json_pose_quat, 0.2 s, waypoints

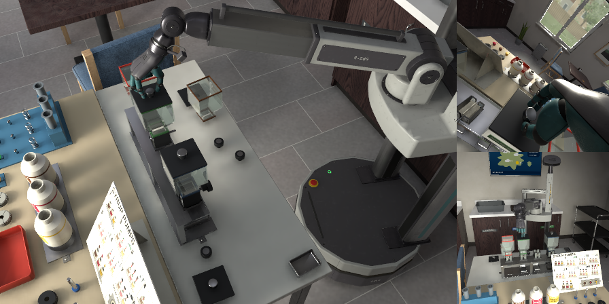R 875 -51 386, -3 2 -100, 96 29 -2, 31, tips 15 25 122, 23 71 123, 6 71 123, -9 31 77, -18 32 69. Base. Camera 777 912 1322, -9 -59 -80, -99 15 -1
{"arm": {"position": [0.875, -0.051, 0.386], "rotation": [0.015, -0.596, -0.803, 0.002], "gripper": 0.031, "thumb": [0.015, 0.025, 0.122], "index": [0.023, 0.071, 0.123], "middle": [0.006, 0.071, 0.123], "ring": [-0.009, 0.031, 0.077], "little": [-0.018, 0.032, 0.069]}, "base": [0.000, 0.000, 0.000]}

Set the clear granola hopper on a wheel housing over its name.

{"arm": {"position": [0.875, -0.051, 0.413], "rotation": [0.011, -0.597, -0.802, -0.001], "gripper": 0.036, "thumb": [0.015, 0.022, 0.122], "index": [0.023, 0.073, 0.123], "middle": [0.006, 0.073, 0.123], "ring": [-0.009, 0.031, 0.078]}}
